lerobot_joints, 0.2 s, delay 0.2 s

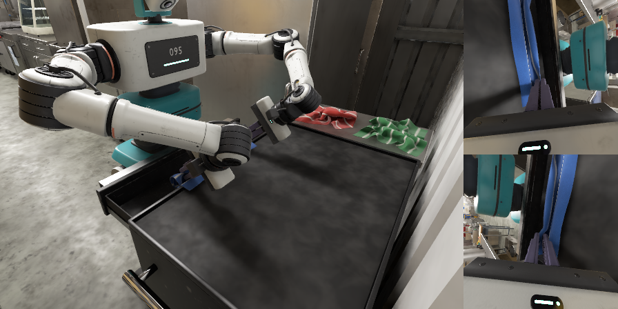R joints 95 35 -112 80 -42 101 -44, 348 -175 984, -73 17 -66, 67 0 -75, 10. L joints 94 16 -111 73 -36 95 -37, 349 44 983, -73 -17 -66, -67 0 74, 3. Torso joints 401. Base. Camera 780 -538 1382, -52 67 -53, 79 61 0
{"right_j1.pos": 95.2, "right_j2.pos": 34.7, "right_j3.pos": -111.5, "right_j4.pos": 80.1, "right_j5.pos": -42.3, "right_j6.pos": 101.5, "right_j7.pos": -44.3, "right_grip.pos": 8, "left_j1.pos": 94.2, "left_j2.pos": 16.2, "left_j3.pos": -110.9, "left_j4.pos": 72.5, "left_j5.pos": -35.8, "left_j6.pos": 94.6, "left_j7.pos": -36.8, "left_grip.pos": 2, "t1.pos": 400.7, "forward.pos": 0.0, "left.pos": 0.0, "turn_left.pos": 0.0}

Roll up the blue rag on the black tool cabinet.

{"right_j1.pos": 95.7, "right_j2.pos": 33.1, "right_j3.pos": -110.8, "right_j4.pos": 76.3, "right_j5.pos": -41.7, "right_j6.pos": 104.2, "right_j7.pos": -45.1, "right_grip.pos": 4, "left_j1.pos": 94.7, "left_j2.pos": 14.8, "left_j3.pos": -110.2, "left_j4.pos": 68.6, "left_j5.pos": -35.3, "left_j6.pos": 97.5, "left_j7.pos": -37.6, "left_grip.pos": 4, "t1.pos": 400.7, "forward.pos": 0.0, "left.pos": 0.0, "turn_left.pos": 0.0}
